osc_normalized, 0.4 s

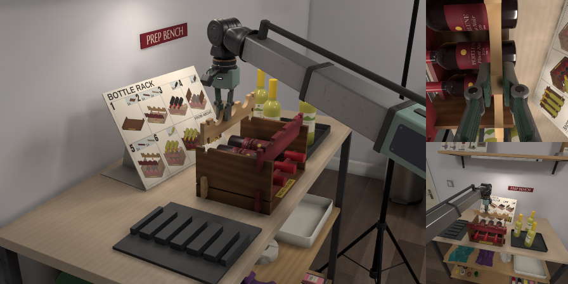R 801 -297 214, 0 0 -100, 100 0 0, 12. Camera 244 817 642, 43 -82 -38, -88 -47 0

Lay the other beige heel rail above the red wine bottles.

[0.000, 0.003, -0.164, -0.009, 0.008, 0.014, 0.99]
